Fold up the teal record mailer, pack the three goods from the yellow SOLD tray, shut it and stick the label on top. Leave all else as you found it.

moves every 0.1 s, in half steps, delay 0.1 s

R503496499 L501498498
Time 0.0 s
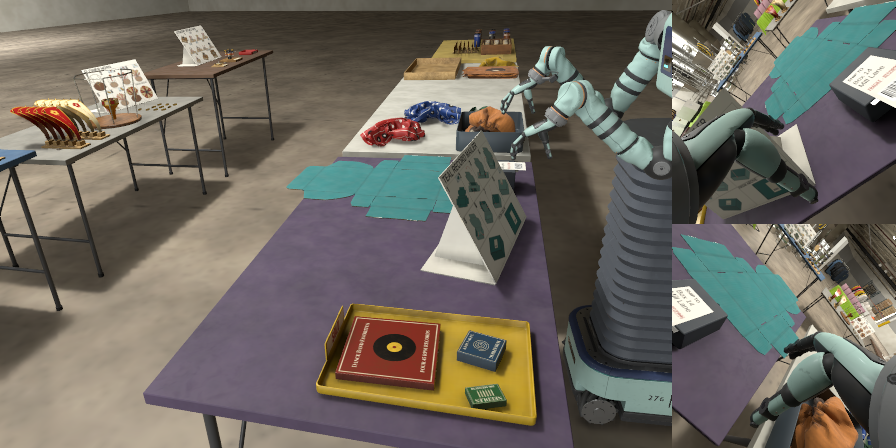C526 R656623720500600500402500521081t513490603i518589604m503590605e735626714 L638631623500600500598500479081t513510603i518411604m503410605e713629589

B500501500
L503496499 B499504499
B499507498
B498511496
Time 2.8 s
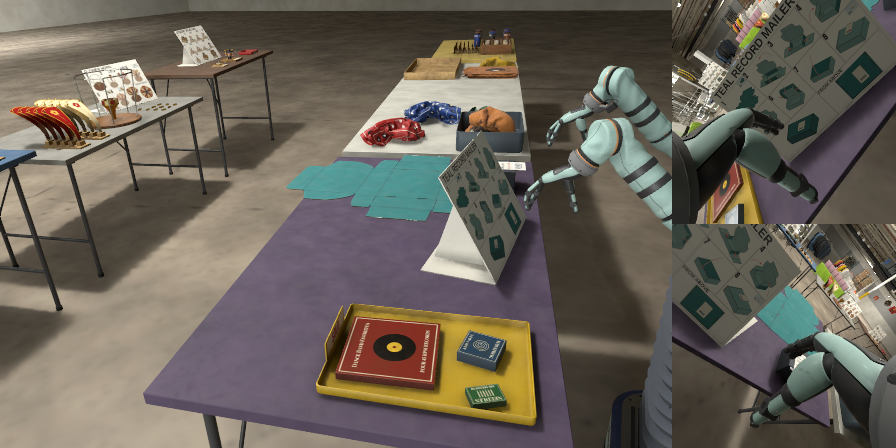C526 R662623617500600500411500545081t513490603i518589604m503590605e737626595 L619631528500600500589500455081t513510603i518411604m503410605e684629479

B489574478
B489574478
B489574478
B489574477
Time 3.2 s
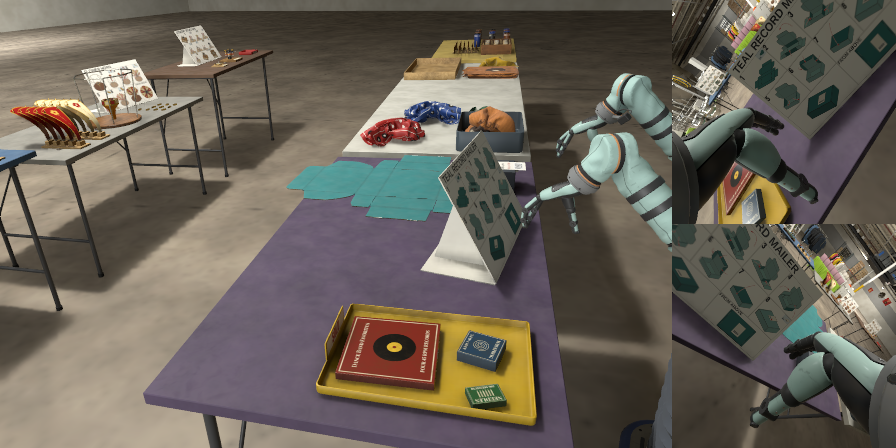C526 R659623590500600500414500551081t513490603i518589604m503590605e732626564 L610631505500600500586500449081t513510603i518411604m503410605e671629452

B489573478
B488573478
B488573478
B489573478
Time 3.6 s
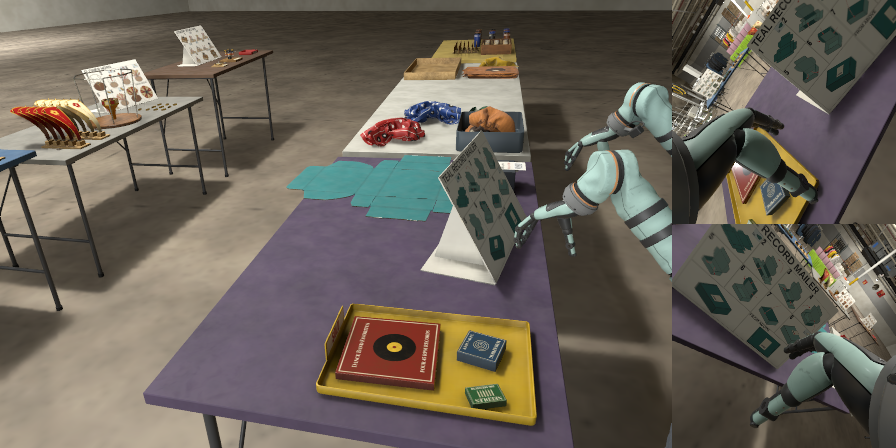C526 R654623564500600500418500557081t513490603i518589604m503590605e725626533 L599631482500600500582500443081t513510603i518411604m503410605e657629425

B489571479
B489570479
B490569480
B490568480
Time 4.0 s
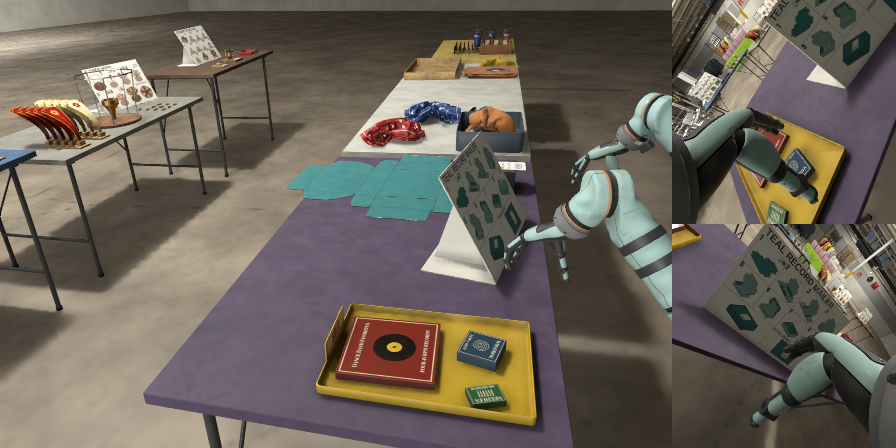C526 R648623539500600500422500562081t513490603i518589604m503590605e717626503 L588631461500600500578500438081t513510603i518411604m503410605e642629400

B490566480
B490564481
B490561482
B490560482
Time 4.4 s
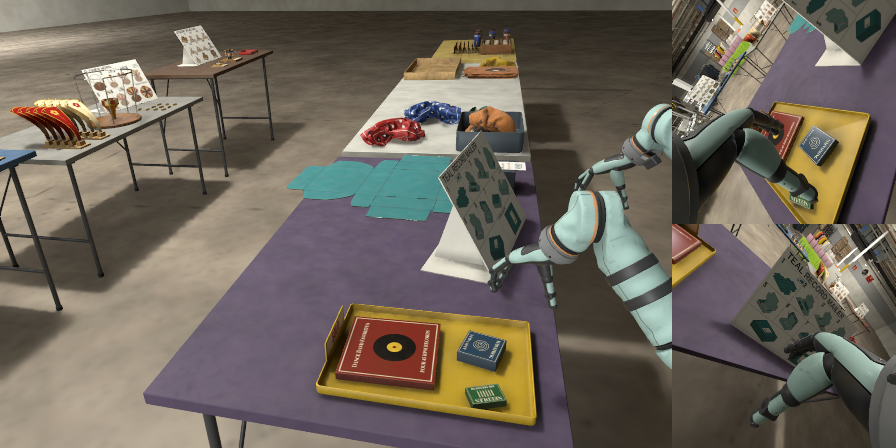C526 R640623516500600500426500567081t513490603i518589604m503590605e707626476 L575631442500600500574500433081t513510603i518411604m503410605e626629377

B491557483
B492554484
B492552484
B492550485
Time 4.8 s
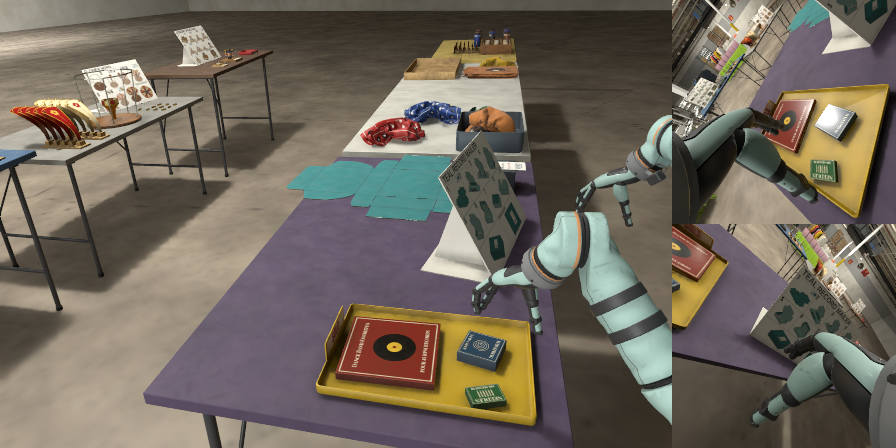C526 R633623497500600500429500571081t513490603i518589604m503590605e697626453 L564631426500600500571500429081t513510603i518411604m503410605e611629359

B492546486
B493543487
B494540488
B494537489
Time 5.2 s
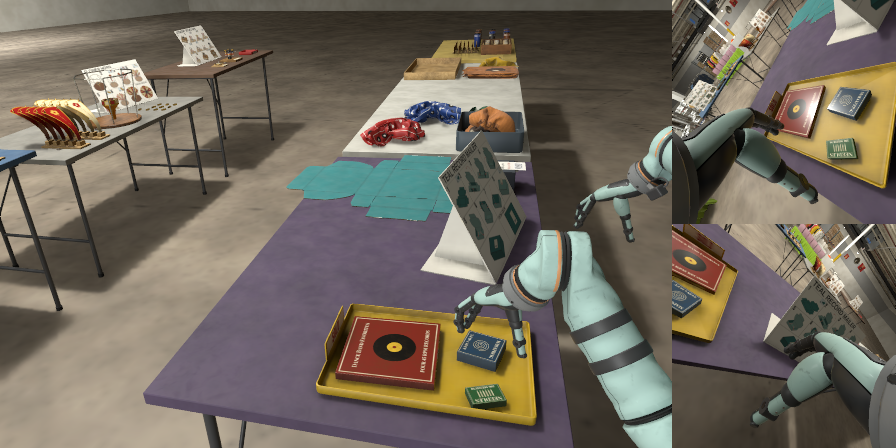C526 R625623480500600500433500574081t513490603i518589604m503590605e686626431 L554631413500600500567500426081t513510603i518411604m503410605e595629341

B494534490
B495530491
B496527492
B496523493
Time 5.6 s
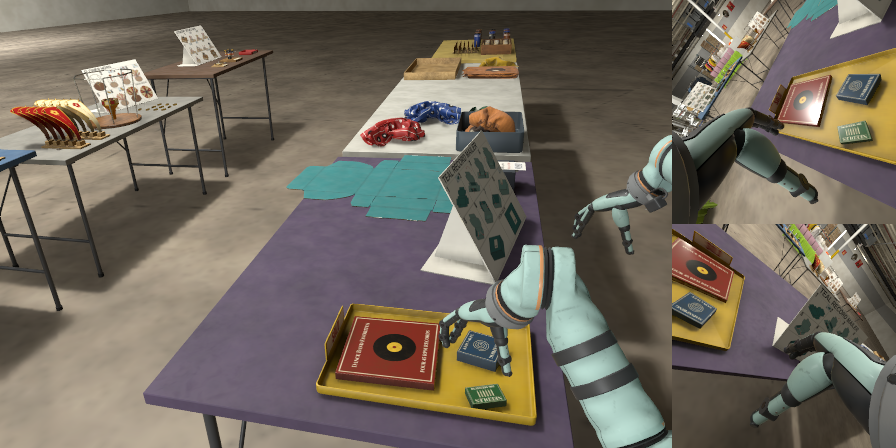C526 R620623470500600500435500576081t513490603i518589604m503590605e680626419 L547631405500600500565500424081t513510603i518411604m503410605e586629332

B497519494
B497516495
B498512496
B499508498
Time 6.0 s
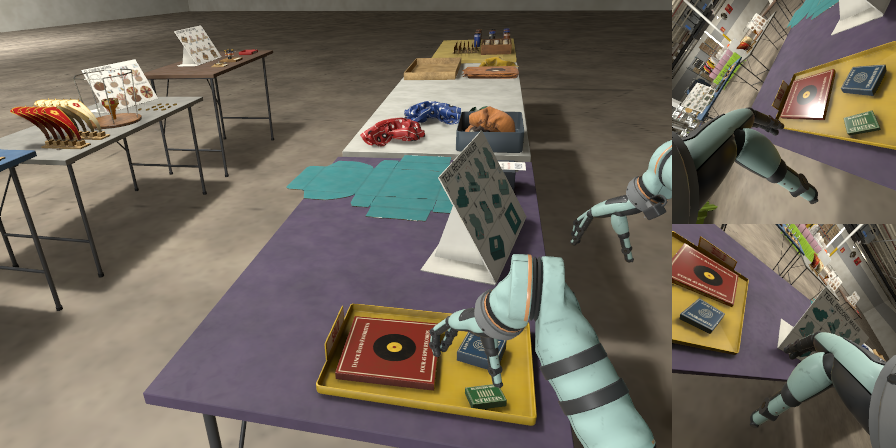C526 R618623465500600500436500577081t513490603i518589604m503590605e676626412 L543631400500600500564500423081t513510603i518411604m503410605e581629327

B499505499
hold
hold
hold
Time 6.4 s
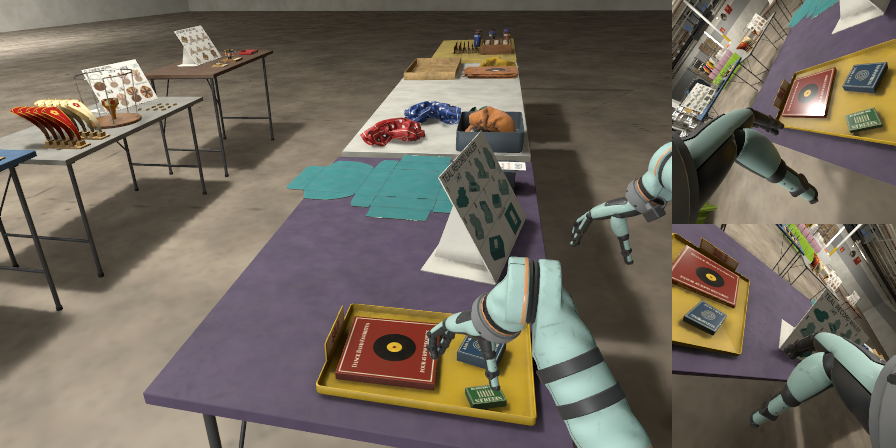C526 R617623464500600500436500577081t513490603i518589604m503590605e676626411 L542631400500600500564500423081t513510603i518411604m503410605e581629326

B500501500
B501503499
B503506497
B505510495
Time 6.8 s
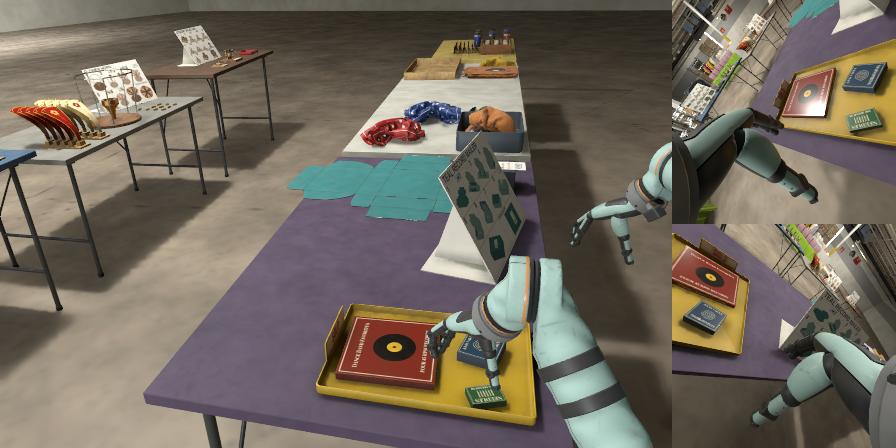C526 R617623464500600500436500577081t513490603i518589604m503590605e675626411 L542631400500600500564500423081t513510603i518411604m503410605e580629326

B507513494
B509516492
B510520490
B511524489
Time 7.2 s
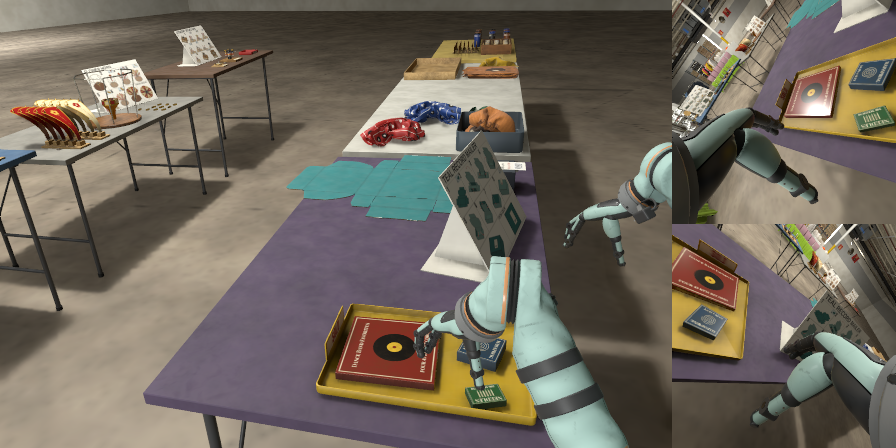C526 R612623463500600500438500579081t513490603i518589604m503590605e668626408 L535631401500600500562500421081t513510603i518411604m503410605e571629326

B513527488
B515529486
B517533484
B518536483
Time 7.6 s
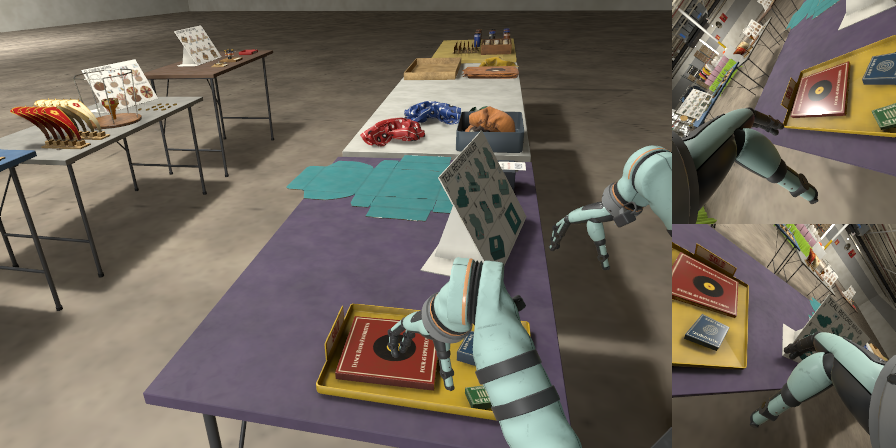C526 R605623461500600500441500581081t513490603i518589604m503590605e661626405 L526631401500600500559500419081t513510603i518411604m503410605e561629326

B519538482
B521541481
B523545479
B524547478
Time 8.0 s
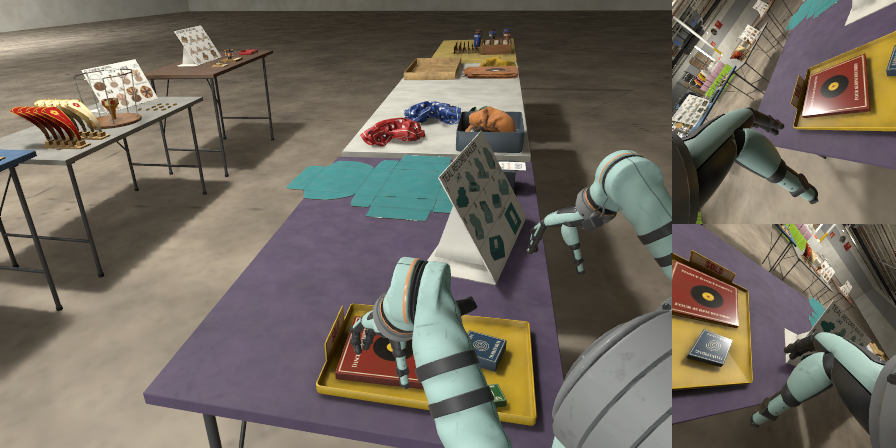C526 R591623458500600500447500585081t513490603i518589604m503590605e642626398 L509631404500600500553500415081t513510603i518411604m503410605e536629326

B525549477
B526551476
B528553475
B529556473
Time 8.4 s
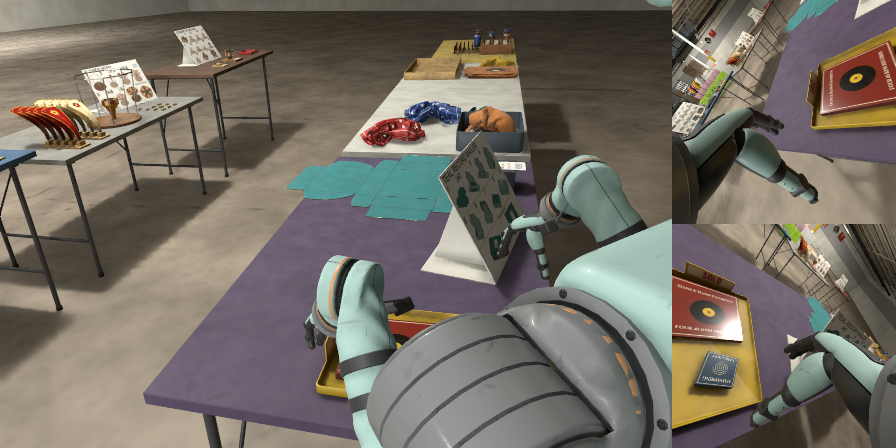C526 R578623456500600500452500588081t513490603i518589604m503590605e627626394 L492631408500600500548500412081t513510603i518411604m503410605e518629328

B529557473
B530559472
B532561471
B532562471
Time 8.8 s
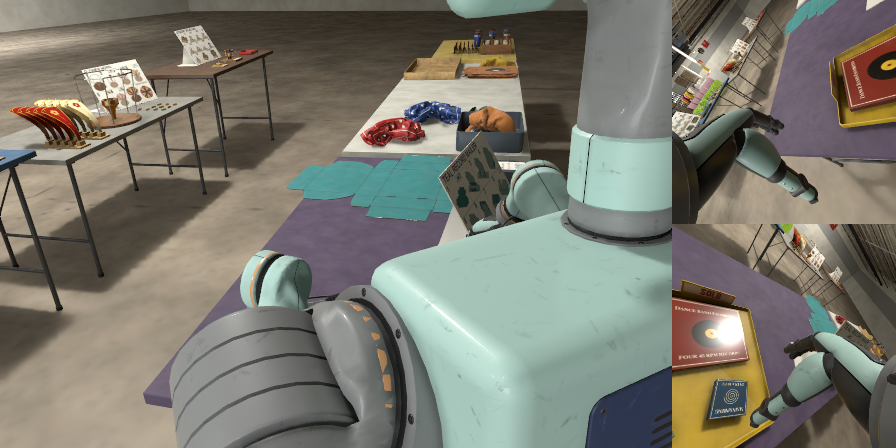C526 R560623455500600500460500592081t513490603i518589604m503590605e604626389 L470631414500600500540500408081t513510603i518411604m503410605e490629333

B533562471
B534564470
B534565469
B534565469
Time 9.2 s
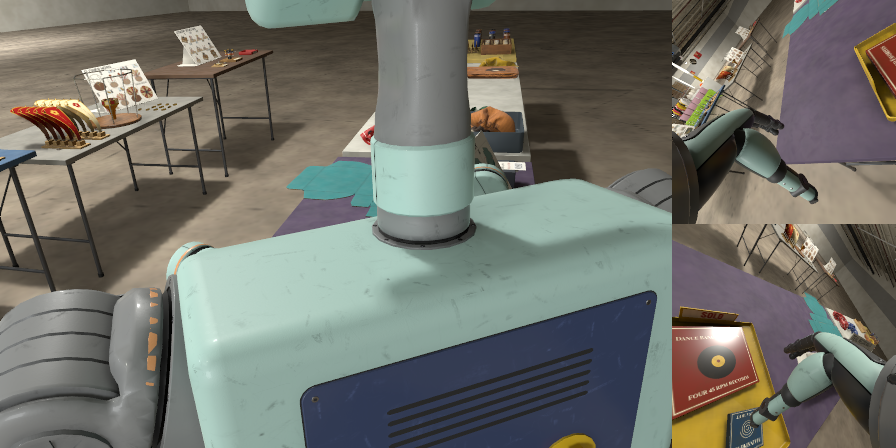C526 R540623456500600500468500595081t513490603i518589604m503590605e579626386 L447631424500600500531500405081t513510603i518411604m503410605e460629340

B534566468
B534566468
B535566469
B535566469
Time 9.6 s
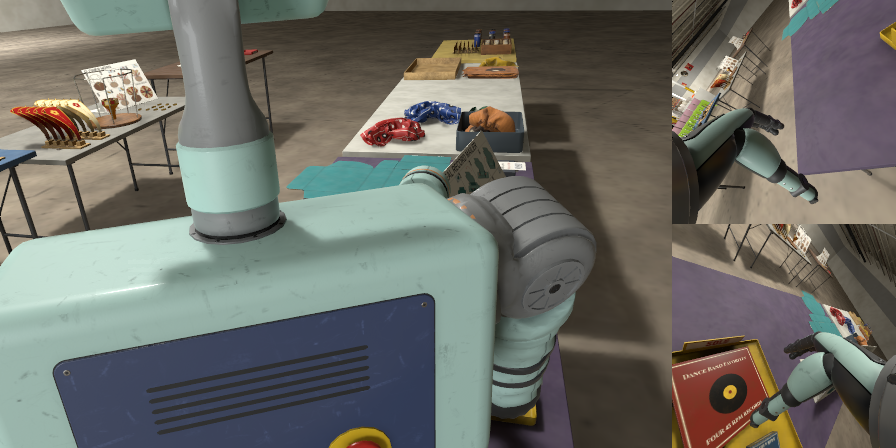C526 R520623459500600500478500598081t513490603i518589604m503590605e552626385 L425631435500600500522500402081t513510603i518411604m503410605e429629351

B534567468
B534566468
B534565469
B534565470
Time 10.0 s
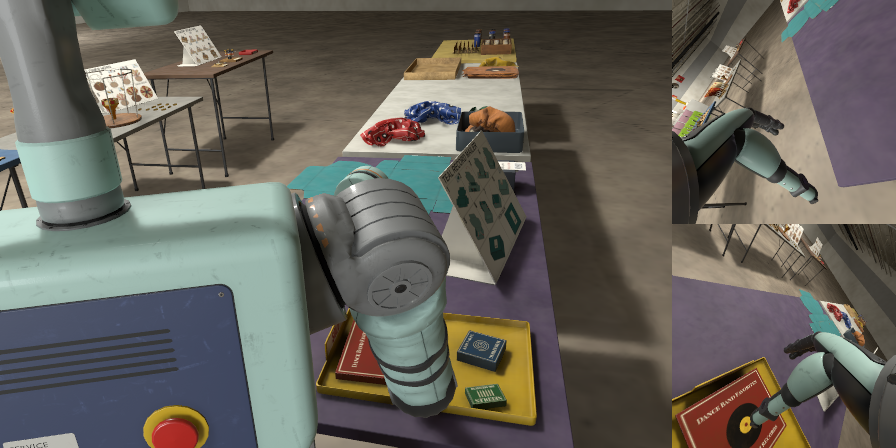C526 R501623463500600500487500599081t513490603i518589604m503590605e525626387 L403631449500600500512500401081t513510603i518411604m503410605e399629365

B533564470
B533562470
B532561471
B531560472
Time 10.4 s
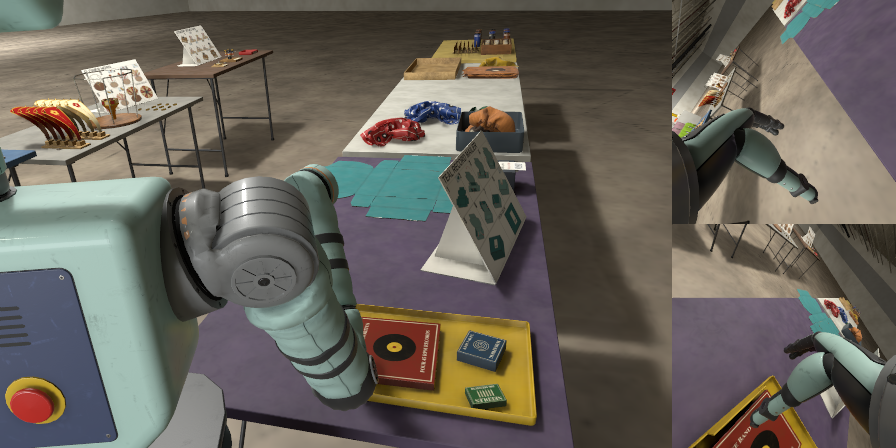C526 R482623470500600500497500600081t513490603i518589604m503590605e499626391 L384631465500600500503500400081t513510603i518411604m503410605e372629381

B530558473
B529556473
B528554474
B527552475
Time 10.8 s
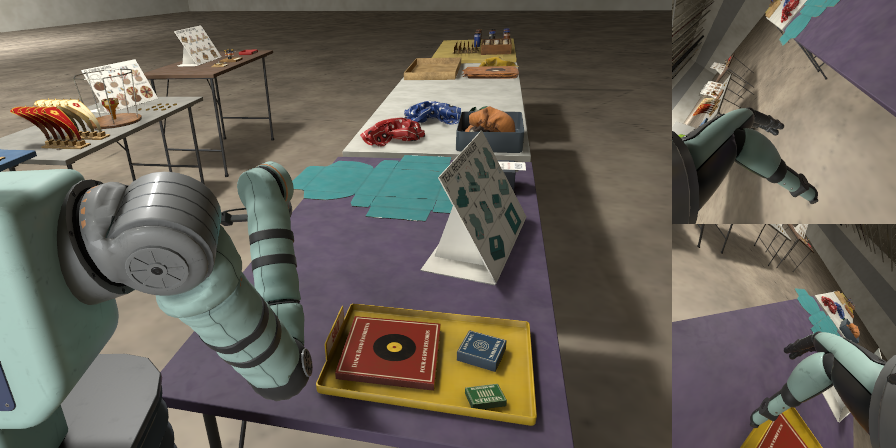C526 R466623477500600500505500600081t513490603i518589604m503590605e476626397 L367631480500600500495500400081t513510603i518411604m503410605e348629398

B526550477
B524548478
B523545478
B522543480
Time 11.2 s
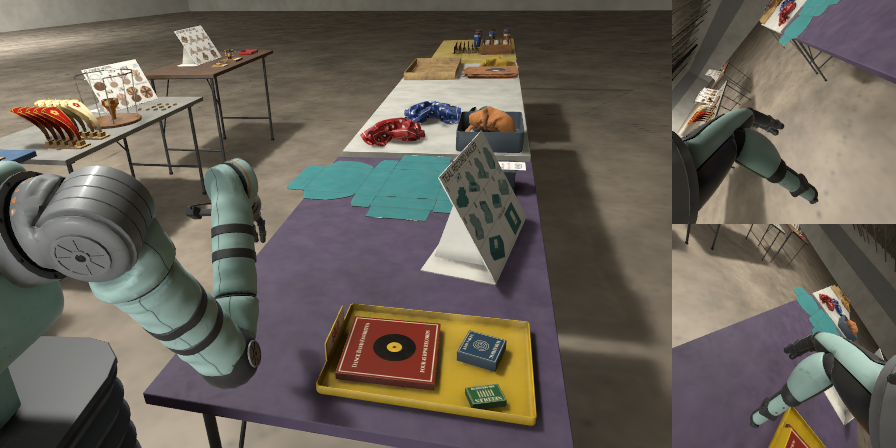C526 R452623484500600500512500599081t513490603i518589604m503590605e456626404 L354632494500600500488500401081t513510603i518411604m503410605e329629414

B520540481
B519537482
B517534484
B516531486
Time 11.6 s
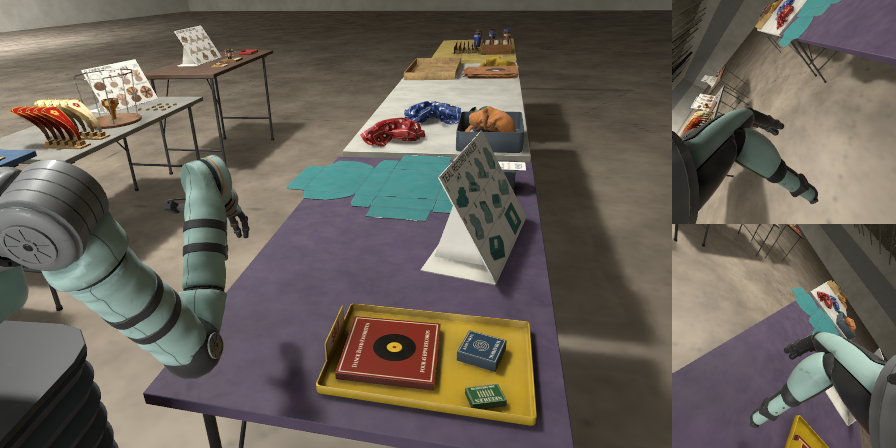C526 R442623490500600500518500598081t513490603i518589604m503590605e441626411 L345631506500600500482500402081t513510603i518411604m503410605e315629428

B514528487
B512525488
B511522490
B509518491
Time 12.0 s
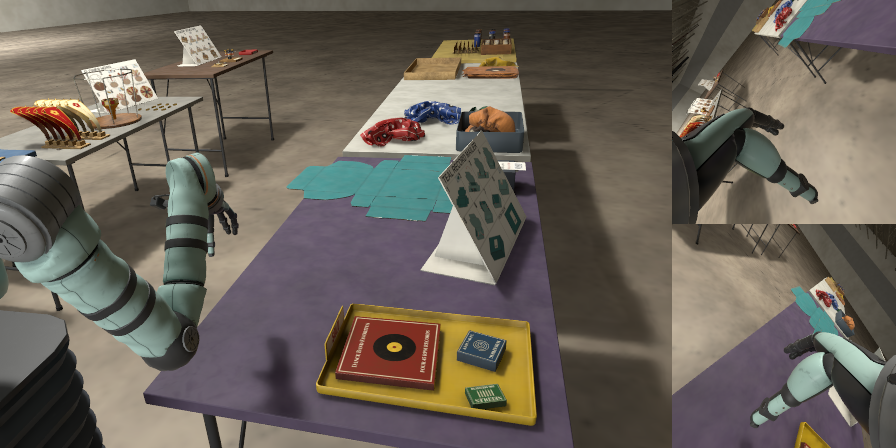C526 R435623495500600500522500598081t513490603i518589604m503590605e429626417 L338631515500600500478500402081t513510603i518411604m503410605e304629440

B507515493
B506511495
B504508496
B502505498
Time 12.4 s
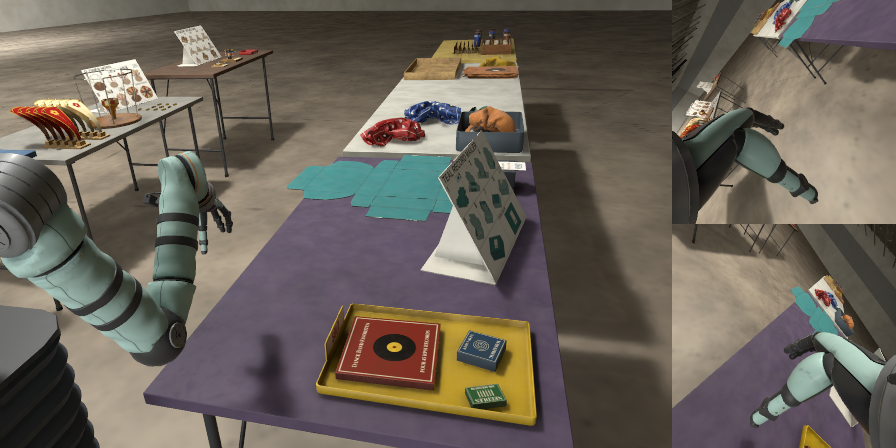C526 R432623497500600500524500597081t513490603i518589604m503590605e425626419 L336631519500600500476500403081t513510603i518411604m503410605e300629444

hold
hold
hold
hold
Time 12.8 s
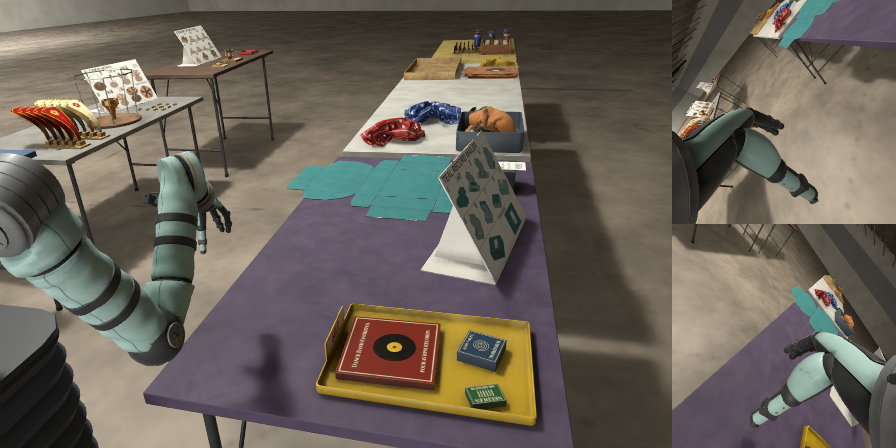C526 R432623497500600500524500597081t513490603i518589604m503590605e424626419 L336631519500600500476500403081t513510603i518411604m503410605e299629445

hold
hold
hold
hold
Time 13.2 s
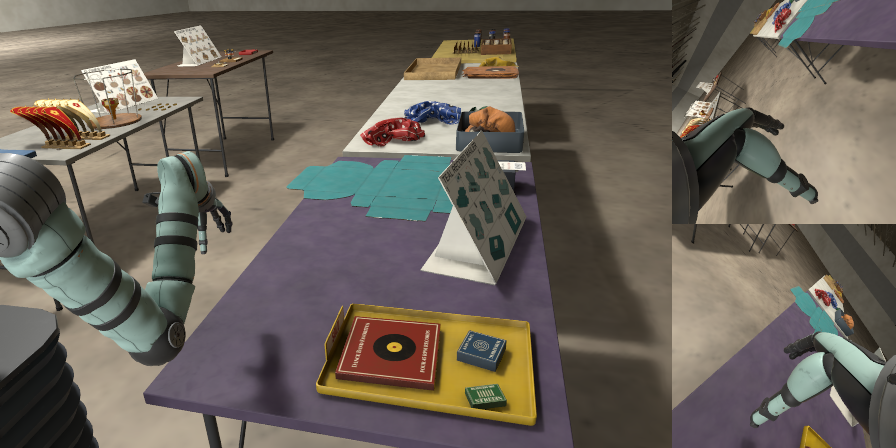C526 R432623498500600500524500597081t513490603i518589604m503590605e424626419 L336631519500600500476500403081t513510603i518411604m503410605e299629445

hold
B502501499
B505503497
B510505494
B515507492
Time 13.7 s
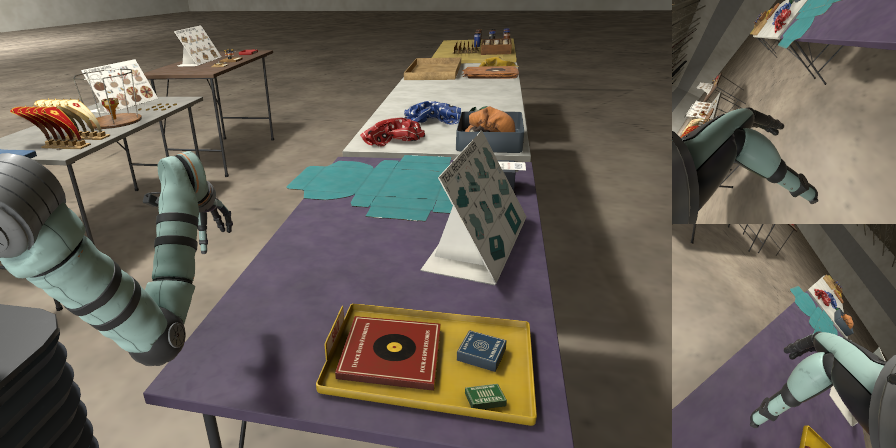C526 R432623498500600500524500597081t513490603i518589604m503590605e424626420 L336631520500600500476500403081t513510603i518411604m503410605e299629447

B519510489
B523512486
B527514484
B531516482
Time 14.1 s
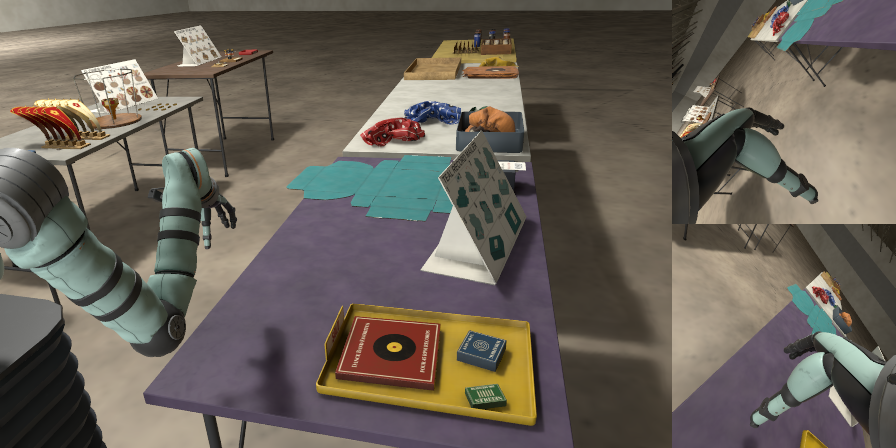C526 R433623504500600500527500596081t513490603i518589604m503590605e422626426 L338631529500600500472500404081t513510603i518411604m503410605e299629457

B536518479
B540519477
B543521475
B546523473
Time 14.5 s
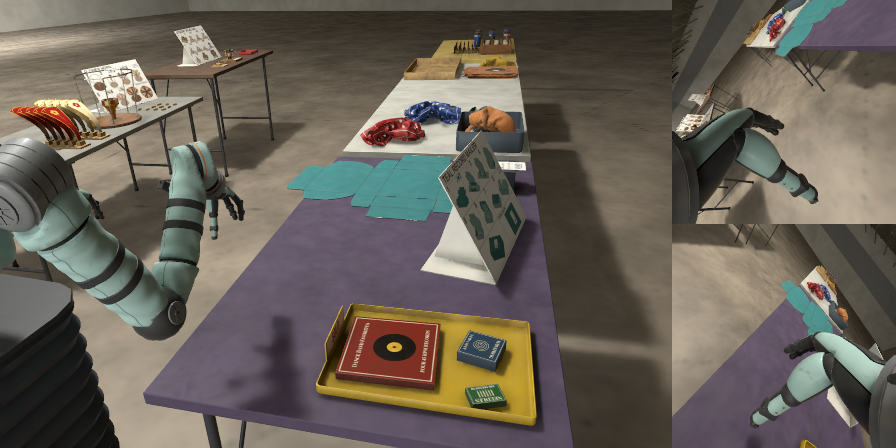C526 R436623516500600500534500594081t513490603i518589604m503590605e420626441 L343631548500600500466500406081t513510603i518411604m503410605e299629482

B550524471
B552526470
B555527468
B558528467
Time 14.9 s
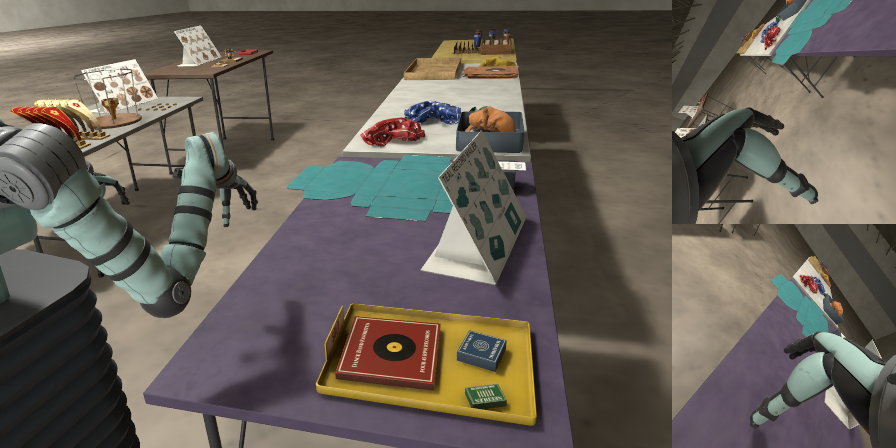C526 R441623532500600500543500590081t513490603i518589604m503590605e418626459 L351631572500600500457500410081t513510603i518411604m503410605e301629511

B560529466
B562530464
B563530463
B564531463
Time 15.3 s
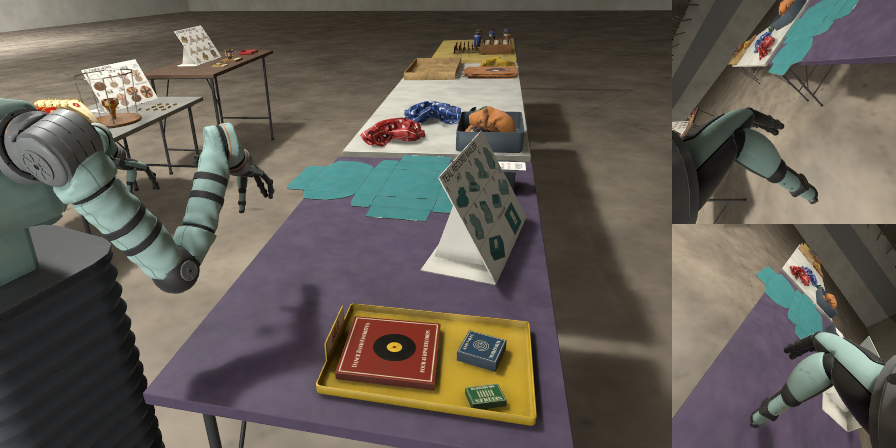C526 R449623549500600500552500585081t513490603i518589604m503590605e418626480 L364631599500600500448500415081t513510603i518411604m503410605e308629544

B565532462
B566532462
B567532462
B567532462
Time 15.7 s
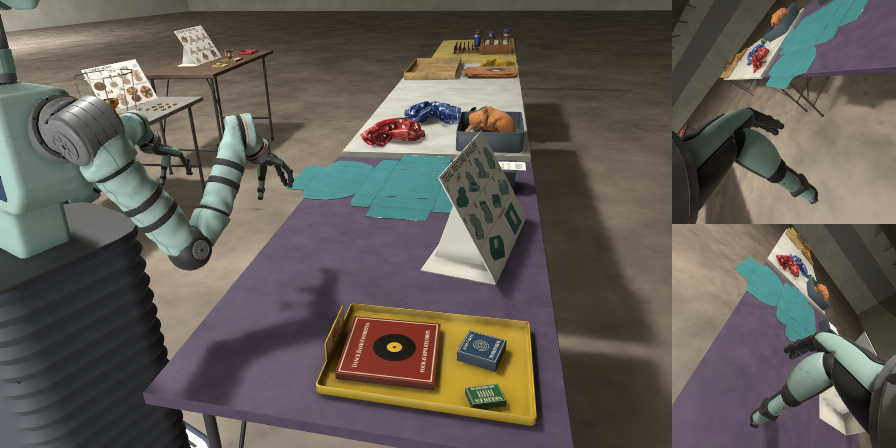C526 R458623565500600500561500580081t513490603i518589604m503590605e420626496 L378631623500600500439500421081t513510603i518411604m503410605e316629570

B567531462
B566531462
B564531463
B563531463
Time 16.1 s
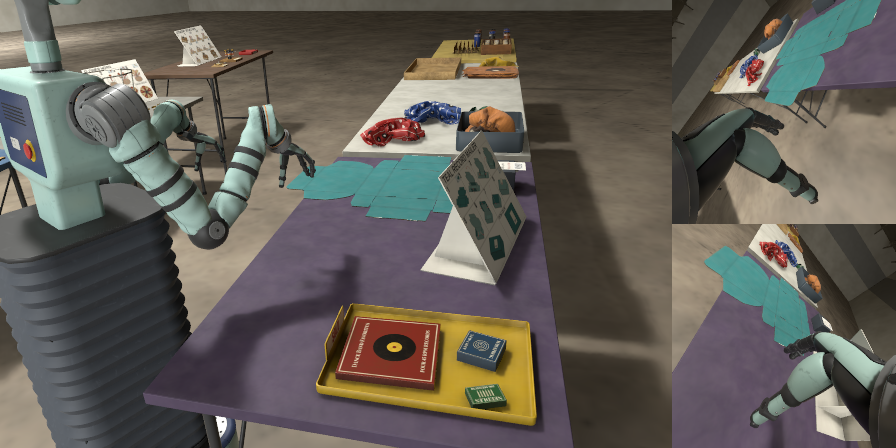C526 R470623582500600500569500572081t513490603i518589604m503590605e424626518 L398632650500600500430500428081t513510603i518411604m503410605e330629604

B561530464
B560529465
B558527467
B555526469
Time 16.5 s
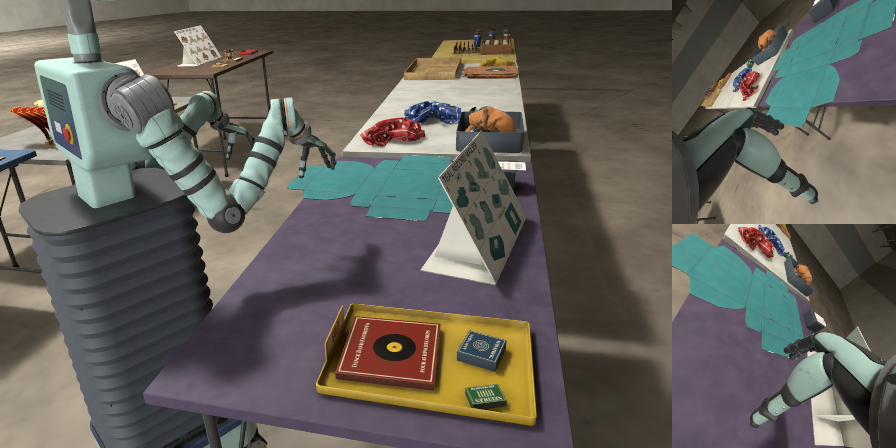C526 R483623597500600500577500564081t513490603i518589604m503590605e431626538 L419631672500600500423500436081t513510603i518411604m503410605e346629634

B552526470
B549524471
B546523473
B543521475
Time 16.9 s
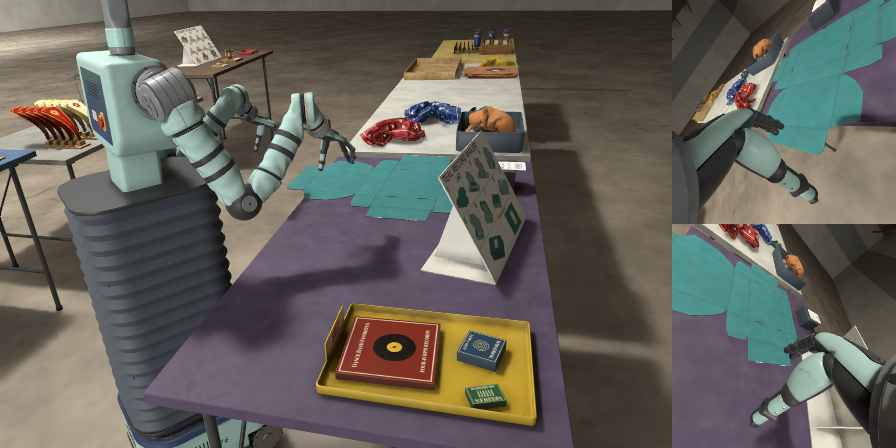C526 R496623608500600500583500556081t513490603i518589604m503590605e438626555 L440632688500600500417500444081t513510603i518411604m503410605e363630657

B540519477
B536518480
B531516482
B527514484
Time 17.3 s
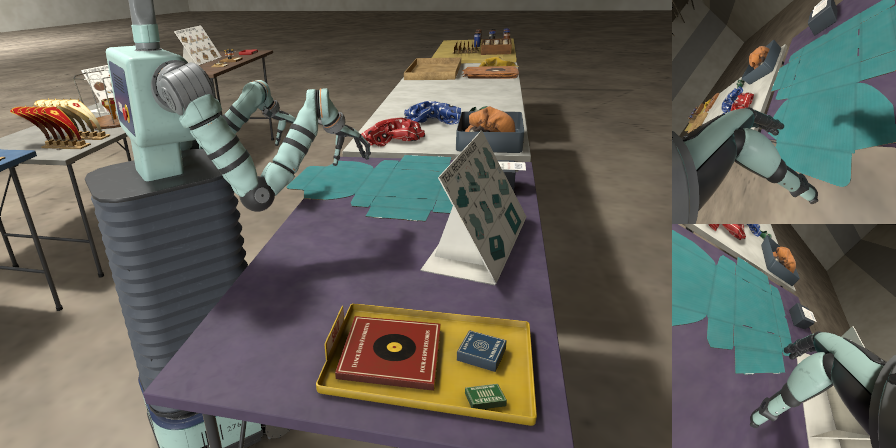C526 R508623616500600500587500550081t513490603i518589604m503590605e446626569 L458632701500600500413500451081t513510603i518411604m503410605e380630678

B523512486
B519509489
B514507492
B510505494
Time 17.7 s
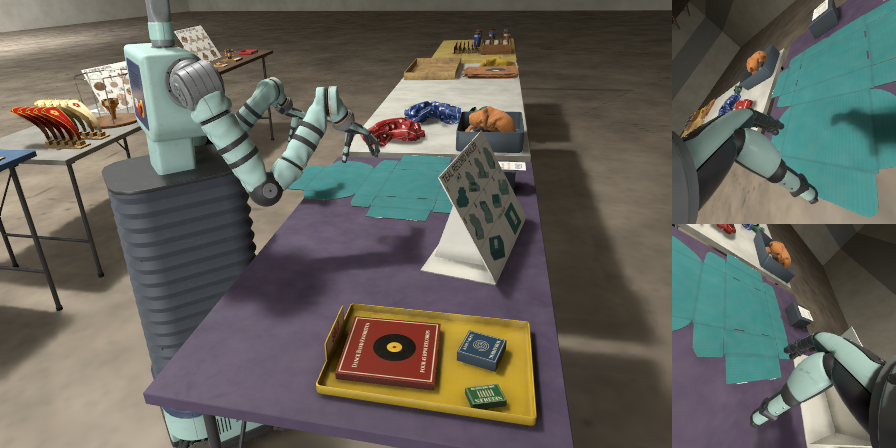C526 R513623620500600500589500546081t513490603i518589604m503590605e449626573 L466631706500600500411500454081t513510603i518411604m503410605e386630684

B505503497
hold
hold
hold
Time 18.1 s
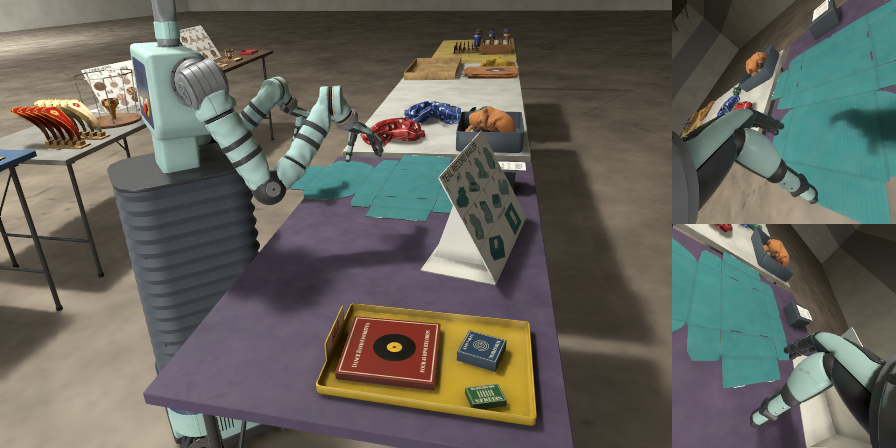C526 R515623621500600500589500545081t513490603i518589604m503590605e450626575 L469632708500600500411500455081t513510603i518411604m503410605e388630687

hold
hold
hold
hold
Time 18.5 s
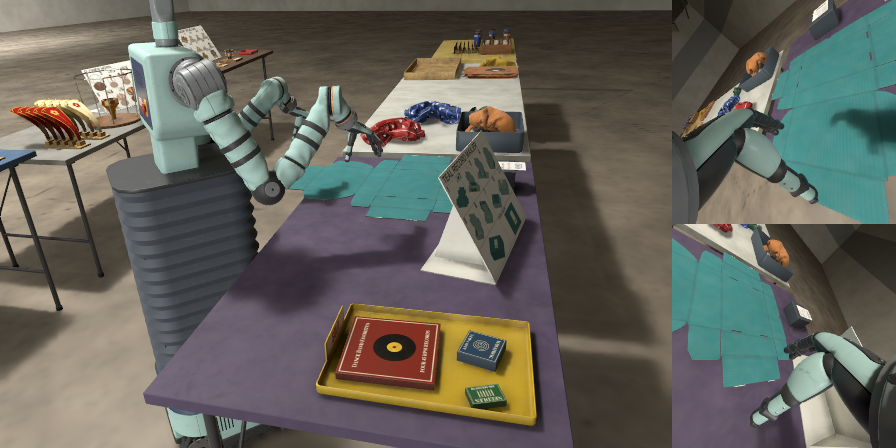C526 R515623620500600500589500545081t513490603i518589604m503590605e450626575 L468631708500600500411500455081t513510603i518411604m503410605e388629687

hold
hold
Lt512493502i500495498m500498500
Lt538470498i502485492m500488498
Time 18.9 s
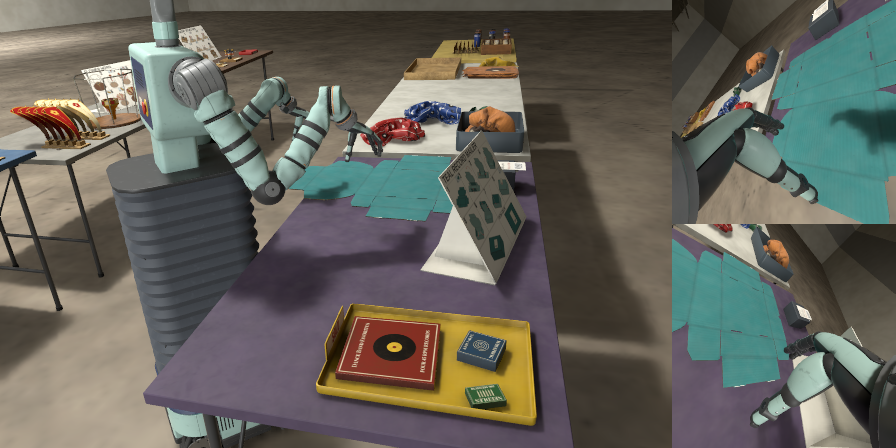C526 R515623620500600500589500545081t513490603i518589604m503590605e450626575 L468631707500600500411500455081t513510603i518411604m503410605e388629687

Lt549445484i503478487m500477493
Lt534428467i504476482m500469485
Lt501431461
Lt484453471i502491491m500488491
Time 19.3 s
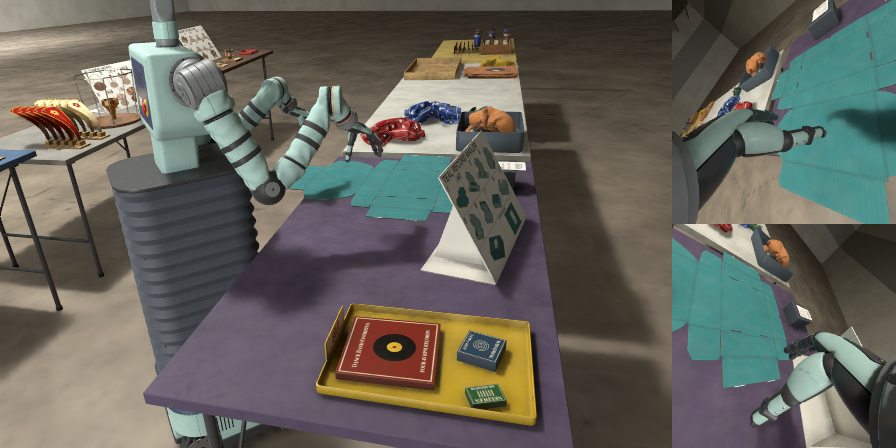C526 R515623620500600500589500545081t513490603i518589604m503590605e450626575 L468631708500600500411500455059t565460590i521390592m503387598e388629687

Lt485478486m500494494
Lt491494498i501500500m500502501
Lt494504508i501509507m500538517
Lt490511513i502514511m501580503
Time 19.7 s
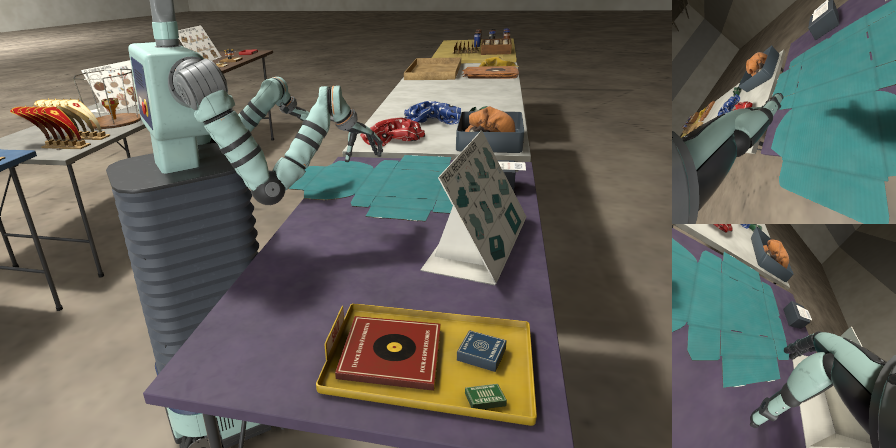C526 R515623620500600500589500545081t513490603i518589604m503590605e450626575 L468631707500600500411500455022t550415563i523384587m503377591e388629687

Lt484516514i502516511m501581468
Lt482514509i501515508m501549449
Lt488508503i500509503
Lt494502499i500505501
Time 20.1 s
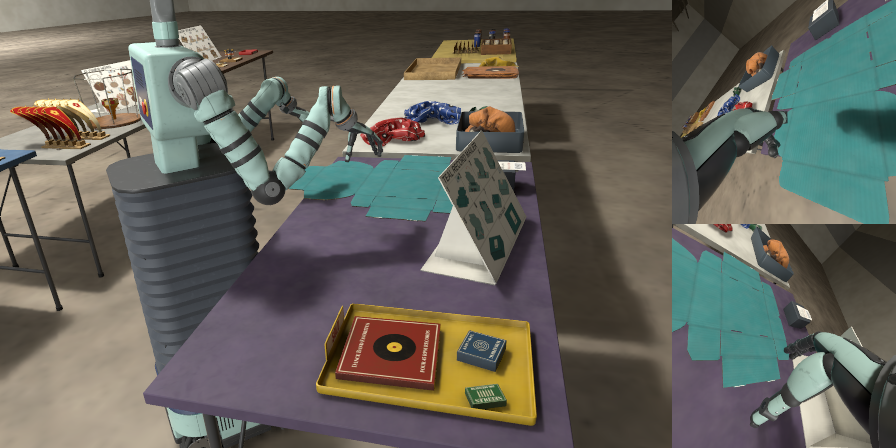C526 R515623620500600500589500545081t513490603i518589604m503590605e450626575 L468631707500600500411500455000t531431579i524407603m504466562e388629687

Lt499502500i500499499m500500495
Li501497498
Rt512507502i500505498m500502500 Lt499501500
Rt538530498i502515492m500512498 Lt500501500
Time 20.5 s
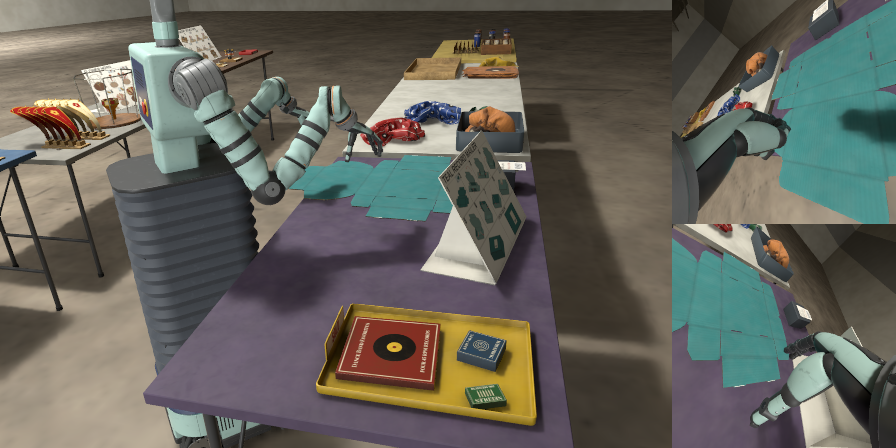C526 R515623620500600500589500545081t513490603i518589604m503590605e450626575 L468631707500600500411500455000t529433579i523411604m505466554e388629687

Rt549555484i503522487m500525491 Lt499501500
Rt534572467i504524482m500531485 Li500497498
Rt501569461m500525484 Li500497498
Rt486546472i502509491 Li500497498
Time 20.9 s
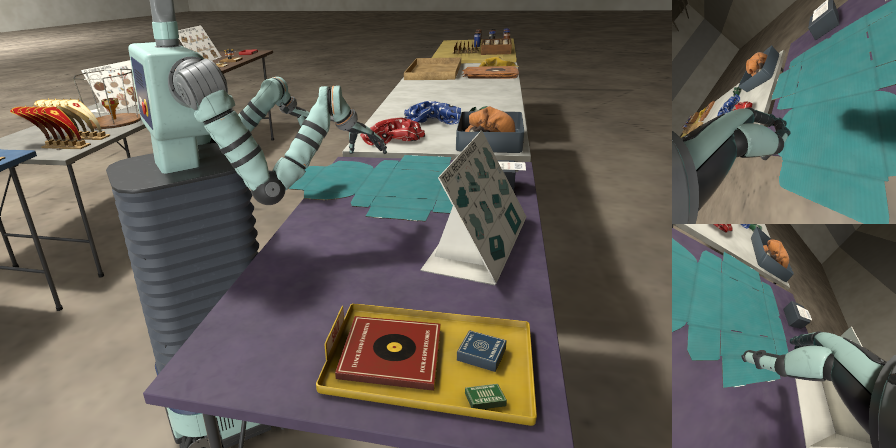C526 R515623620500600500589500545060t564540590i521610592m503614597e450626575 L468631707500600500411500455000t528434579i524411604m505466553e388629687

Rt486522486m500506494 Li501497498
Rt491506499i501500500m500497503 Li501497498
Rt494495509i501491507m500466519 Li501496498
Rt489488514i502486511m501422508
